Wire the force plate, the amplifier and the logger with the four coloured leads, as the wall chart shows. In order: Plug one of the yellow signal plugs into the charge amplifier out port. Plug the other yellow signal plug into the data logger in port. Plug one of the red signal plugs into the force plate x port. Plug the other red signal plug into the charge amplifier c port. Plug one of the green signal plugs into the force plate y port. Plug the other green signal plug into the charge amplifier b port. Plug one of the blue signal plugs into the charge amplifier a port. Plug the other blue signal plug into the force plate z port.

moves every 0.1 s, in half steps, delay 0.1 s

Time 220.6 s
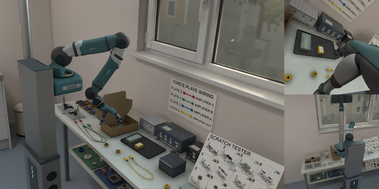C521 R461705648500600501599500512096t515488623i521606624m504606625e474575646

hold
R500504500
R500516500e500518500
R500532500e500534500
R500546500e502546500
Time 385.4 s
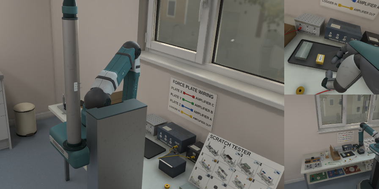C521 R496716635470590532586512549012t517528607i518566608m506543574e490579604

R512512489494480481500
R512514489491476479500
R514514487491474477500
R514514487491474477500
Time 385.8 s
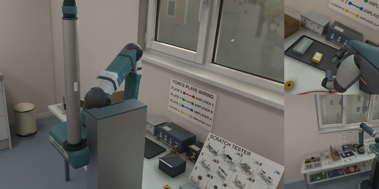C521 R499719632479595522577502563012t517528607i518566608m506543574e492581604

R514516487489474478500
R514516487489474478500
R514514487489474478500
R514514487489474478500
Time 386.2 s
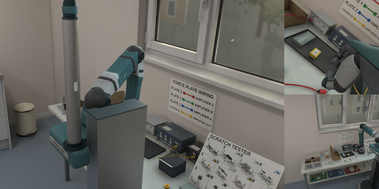C521 R503723629493599511563496578012t517528607i518566608m506543574e495584604

R512516487489474478500
R512516487489474478500
R514516487487474478500
R514516487488474480500
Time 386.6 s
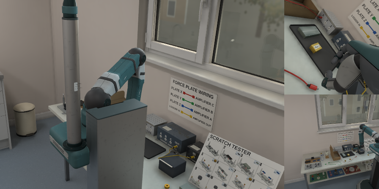C521 R506726626508600503545494589012t517528607i518566608m506543574e497588605

R514516487486474481500
R511520485486474481500
R512524487488474480500
R512530489488476482500
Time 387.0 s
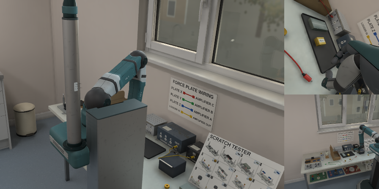C521 R509731622524597496525498597012t517528607i518566608m506543574e499592606

R510538490489480486500
R506544491494486489500
R505548493496490493500
R503542497
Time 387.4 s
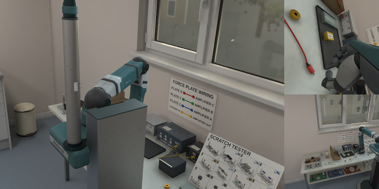C521 R511740620533594493514502599012t517528607i518566608m506543574e502601608

R502530500
R500516500500500500500
hold
hold
